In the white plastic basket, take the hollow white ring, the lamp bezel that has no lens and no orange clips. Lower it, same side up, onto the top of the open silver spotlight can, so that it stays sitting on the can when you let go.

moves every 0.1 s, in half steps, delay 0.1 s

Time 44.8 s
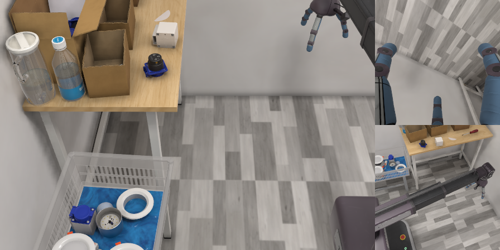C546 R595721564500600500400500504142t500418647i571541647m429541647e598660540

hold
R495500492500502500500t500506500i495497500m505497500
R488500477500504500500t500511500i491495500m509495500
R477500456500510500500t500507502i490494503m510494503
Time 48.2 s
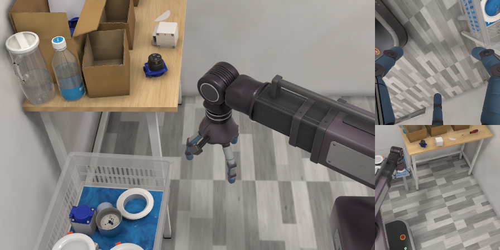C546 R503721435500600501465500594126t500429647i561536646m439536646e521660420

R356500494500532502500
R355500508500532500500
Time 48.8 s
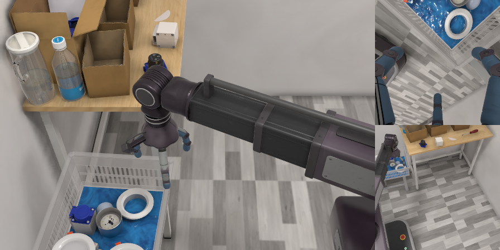C546 R469721436501600500490500600126t500429647i561536646m439536646e488660425

R406500528500520502500
R424500523500516502500
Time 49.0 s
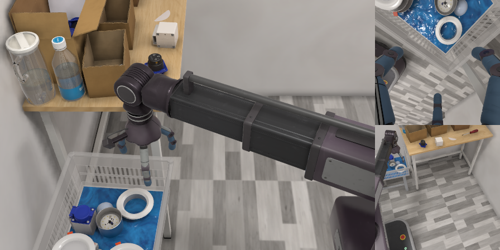C546 R460721439500600500496500600126t500429647i561536646m439536646e480660427

R443500518500512500500
R463500512500508500500
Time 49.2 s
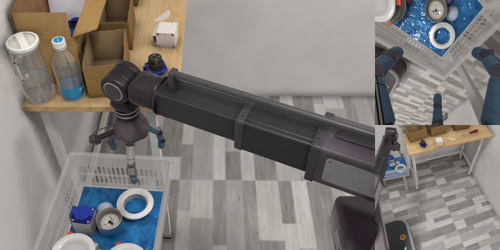C546 R453721441500600500502500600126t500429647i561536646m439536646e475660429

R480500507
hold
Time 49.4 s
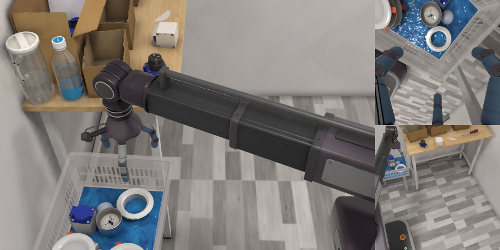C546 R451721441501600500503500600126t500429647i561536646m439536646e473660430

hold
hold
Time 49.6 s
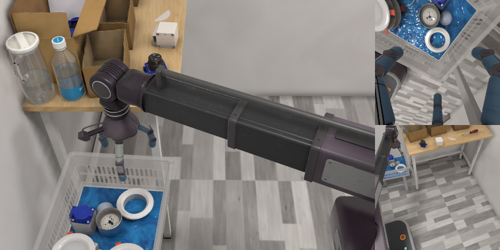C546 R450721442500600500504500600126t500429647i561536646m439536646e472660430

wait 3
R500508500e502508500
R500518500e502520500
R500536500e502536500
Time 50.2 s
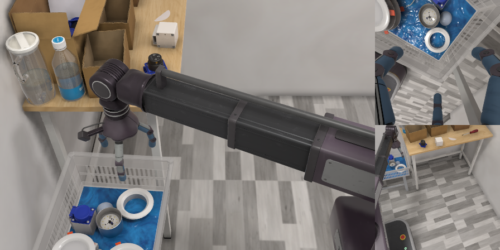C546 R450722442500600500504500600126t500429647i561536646m439536646e473660430

R500550500e502548500
R500566500e502558500
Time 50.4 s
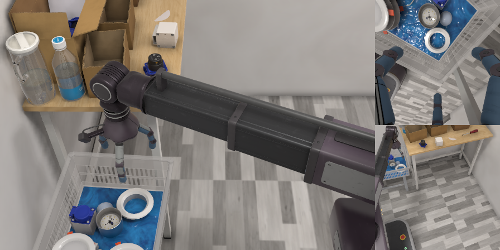C546 R450724442500600500504500600126t500429647i561536646m439536646e472664430

R500574500e502560500
R500574500e502562500
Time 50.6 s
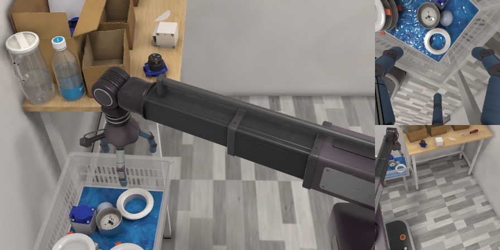C546 R450730442500600500504500600126t500429647i561536646m439536646e472669430

R500574500e502562500
R500574500e502560500
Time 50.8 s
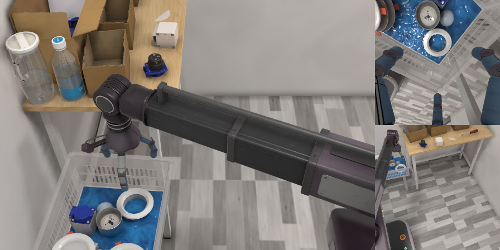C546 R450734442500600500504500600126t500429647i561536646m439536646e472674430

R502572500e502560500
R502574500e502560500
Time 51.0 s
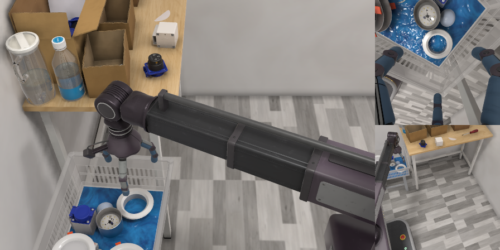C546 R450739442500600500504500600126t500429647i561536646m439536646e472679430

R500574500e502560500
R500574500e500560500
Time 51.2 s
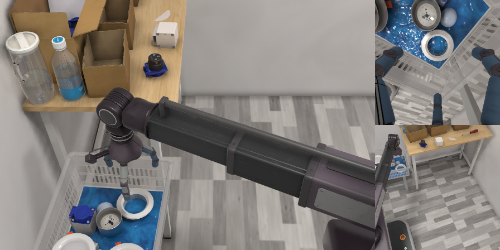C546 R450744442500600500504500600126t500429647i561536646m439536646e473684430

R500574500e500560500
R500574500e502560500
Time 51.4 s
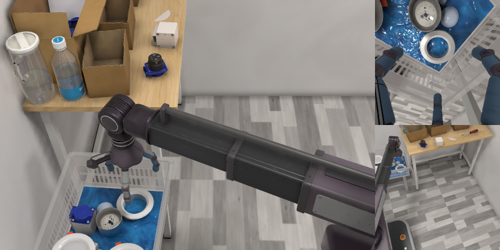C546 R450749442500600500504500600126t500429647i561536646m439536646e473689430

R500572500e500560500
R500564500e500560500
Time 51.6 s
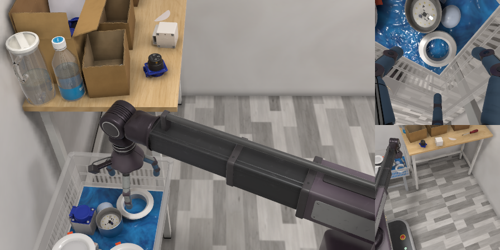C546 R450754442500600500504500600126t500429647i561536646m439536646e473694430

R500552500e500552500
R500534500e502534500
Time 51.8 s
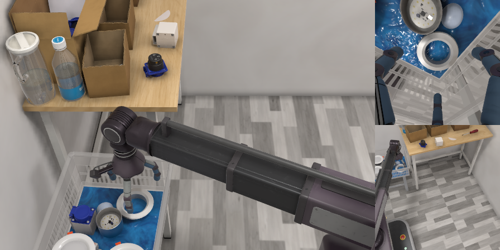C546 R450759442500600500504500600126t500429647i561536646m439536646e473699430

hold
hold
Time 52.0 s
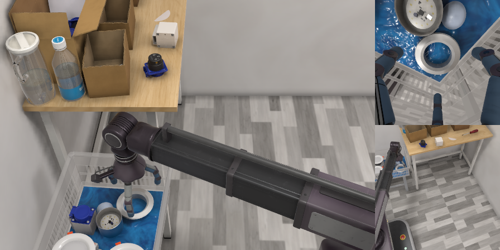C546 R450762442500600500504500600126t500429647i561536646m439536646e473701430

hold
R498500504
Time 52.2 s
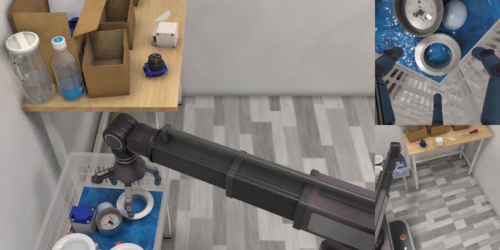C546 R450762442500600500504500600126t500429647i561536646m439536646e473701430

R496500506500500502500
hold
hold
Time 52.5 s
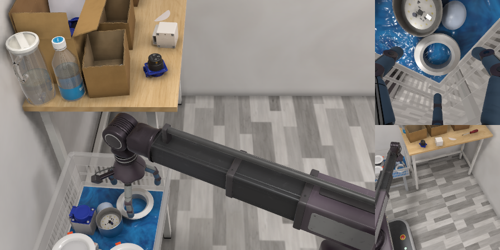C546 R450762442500600500504500600126t500429647i561536646m439536646e472701431

hold
hold
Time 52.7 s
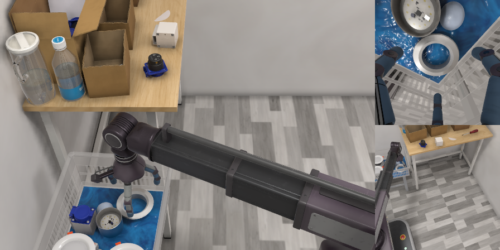C546 R450762442499600500504500600126t500429647i561536646m439536646e472701431

R500504500
R500518500e500518500
R500536500e500536500
R500554500e500550500
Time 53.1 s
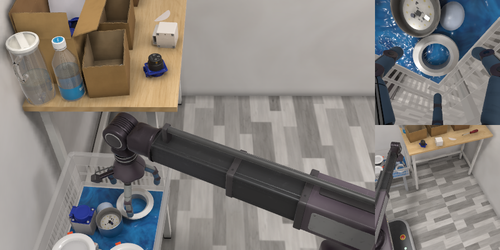C546 R450763442499600500504500600126t500429647i561536646m439536646e472703431

R500562500e500558500
R500556500e500558500
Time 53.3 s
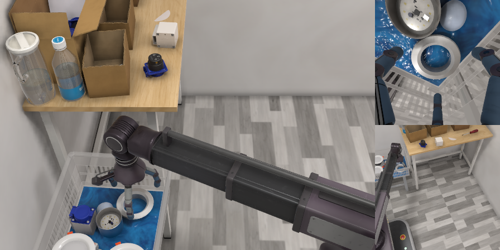C546 R450768442499600500504500600126t500429647i561536646m439536646e472707431

R500540500e500542500
hold
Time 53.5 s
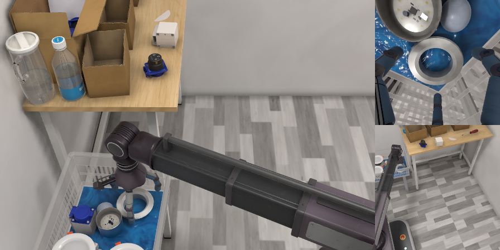C546 R450773442500600500504500600126t500429647i561536646m439536646e472712431

hold
hold
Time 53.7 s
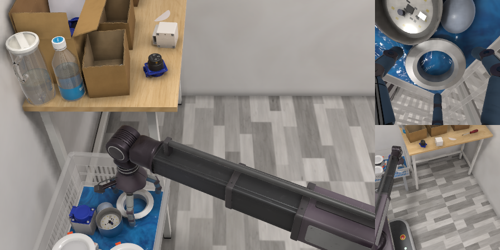C546 R450774442500600500504500600126t500429647i561536646m439536646e472712431

Rt500502500i499499500m501499500
Rt500507500i494496500m506496500
Rt500512500i489493500m511493500
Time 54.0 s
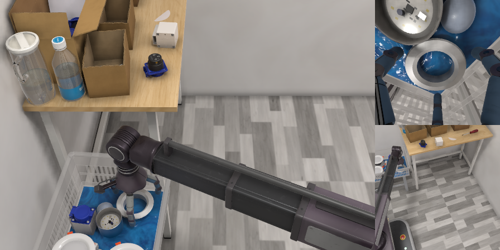C546 R450774442500600500504500600122t500431647i559535646m441535646e472712431

Ri489493500m511493500
Rt500507500i490494500m510494500
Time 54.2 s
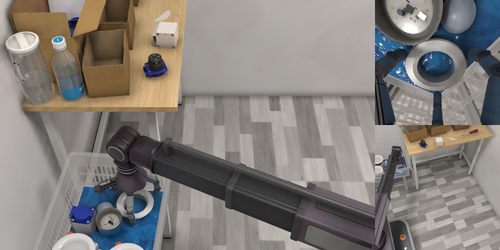C546 R450774442500600500504500600105t500439647i552530646m448530646e472712431

Rt500493500i499499500m501499500
Rt500497501i495497501m505497501
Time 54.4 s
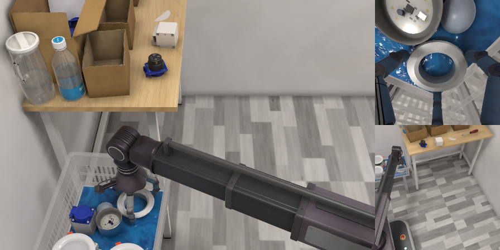C546 R450774442500600500504500600104t500438647i551529646m449529646e472712431

Rt500500501i494497501m506497501
Rt500506500i491495500m509495500
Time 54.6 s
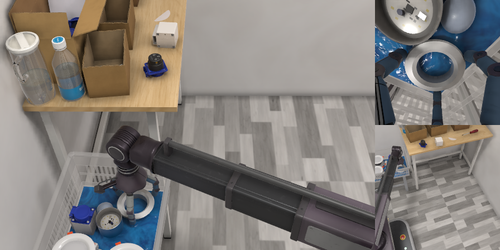C546 R450774442500600500504500600102t500436647i549528647m451528647e472712431

Rt500506500i491496500m509496500
hold
Ri492496500m508496500
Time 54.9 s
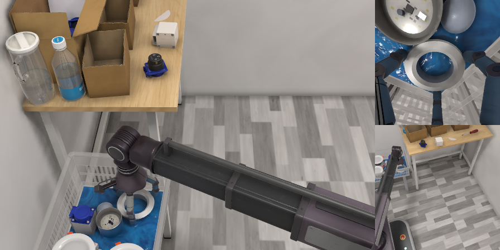C546 R450774442500600500504500600102t500436647i549528647m451528647e472712431

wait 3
R500490500e500490500
R500472500e500472500
R500452500e500456500
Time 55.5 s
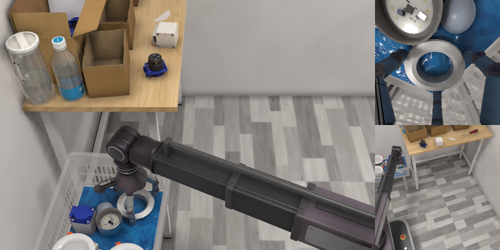C546 R450773442500600500504500600102t500436647i549528647m451528647e472711431

R502434500e500442500
R502426500e500438500
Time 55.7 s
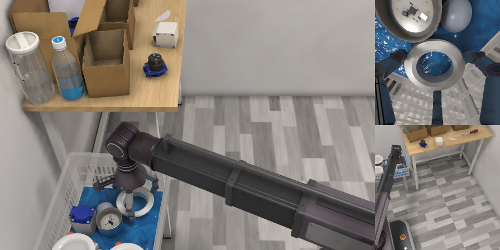C546 R450767442500600500504500600101t500436647i548528647m451528647e472707431

R500426500e500438500
R500434500e498438500
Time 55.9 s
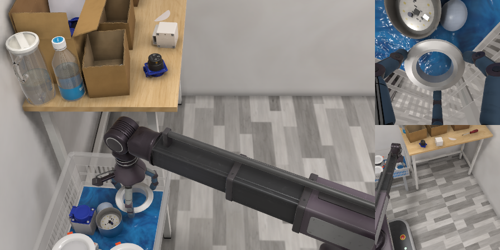C546 R450763442499600500504500600101t500436647i548528647m451528647e473702431

R500448500e498448500
hold
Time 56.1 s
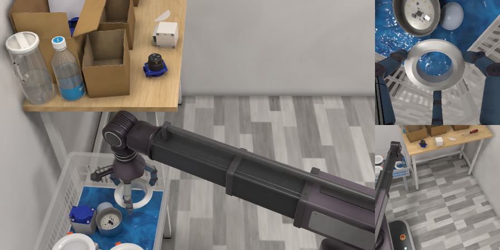C546 R450758442499600500504500600101t500436647i548528647m451528647e472697431

hold
hold
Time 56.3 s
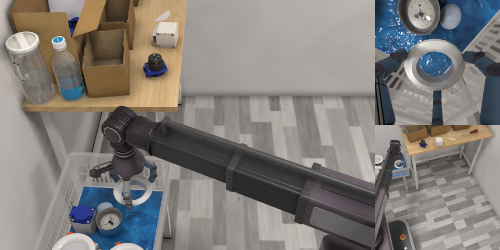C546 R450757442500600500504500600101t500436647i548528647m451528647e473695431

hold
R491500491500508500500
R481500483500518498500
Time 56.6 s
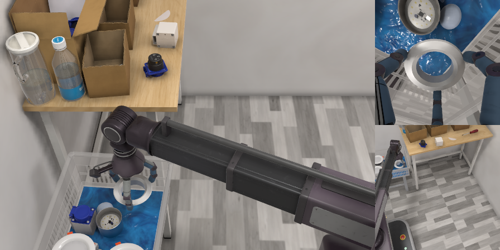C546 R450757442500600500504500600101t500436647i548528647m451528647e472695431

R466500468500532498500
R457500457500542498500
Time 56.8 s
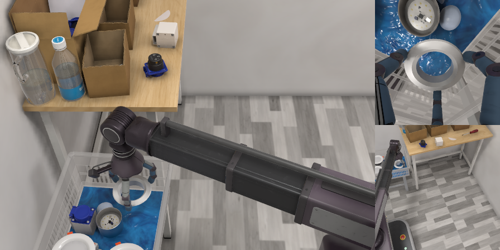C546 R448757441500600500509500600101t500436647i548528647m451528647e470695429

R449500446500548500500
R446500444500550500500
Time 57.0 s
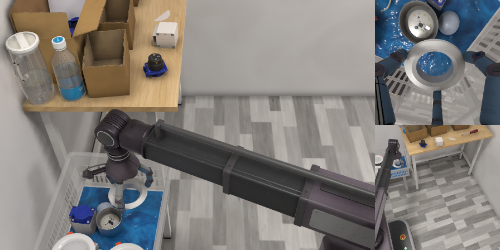C546 R445757437501600500521500598101t500436647i548528647m451528647e466695426

R449500448500548502500
R453500453500542502500
